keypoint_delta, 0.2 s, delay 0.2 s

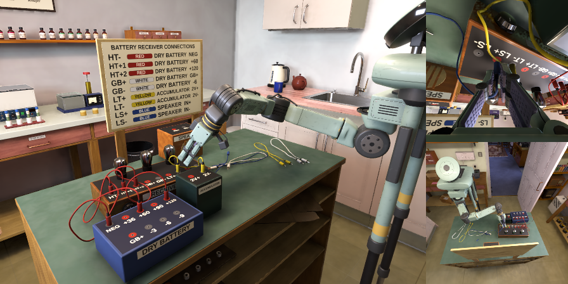R -84 368 849, -52 83 22, -38 0 -92, 11. Base. Camera 482, 0 35 94, 100 -1 0

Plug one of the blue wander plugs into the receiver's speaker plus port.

R490506504513510484521510502
